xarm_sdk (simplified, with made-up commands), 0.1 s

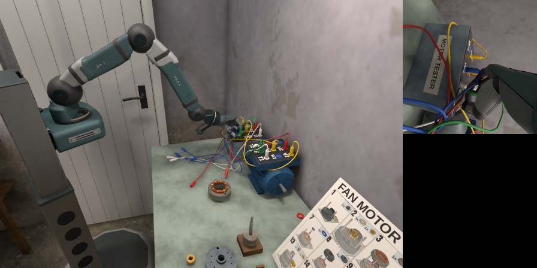R 629 -377 123, 24 -76 -61, 97 21 12, 3, tips 16 34 106, 18 60 107, 7 43 69. Base. Camera -113 -967 657, 56 67 -49, 75 -66 -3
arm.set_servo_cartesian([628.9, -377.0, 123.1, 168.8, 51.7, 93.3])
arm.set_gripper_position(26)
arm.move_thumb(16.0, 33.6, 106.4)
arm.move_index(18.1, 60.3, 107.0)
arm.move_middle(6.7, 42.8, 69.3)
base.move(0.0, 0.0, 0.0)

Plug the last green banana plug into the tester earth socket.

arm.set_servo_cartesian([627.9, -378.2, 115.1, 170.4, 52.2, 95.1])
arm.set_gripper_position(97)
arm.move_thumb(18.7, 28.4, 107.5)
arm.move_index(17.1, 66.3, 108.0)
arm.move_middle(6.7, 42.8, 72.3)
base.move(-0.1, 0.0, 0.0)
